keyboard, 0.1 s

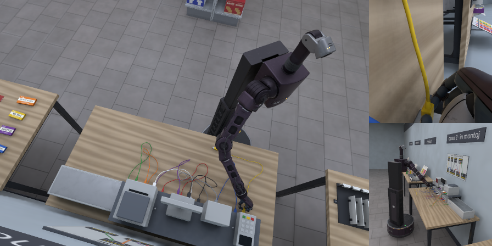R 436 1382 86, -19 70 -69, 97 2 -24, 4, tips 16 27 90, 15 50 92, 6 38 53, -9 36 47, -18 35 43. Base. Camera 2210, 5 90 43, 100 -6 0

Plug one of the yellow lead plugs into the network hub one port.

> d2 r9 w5 x4
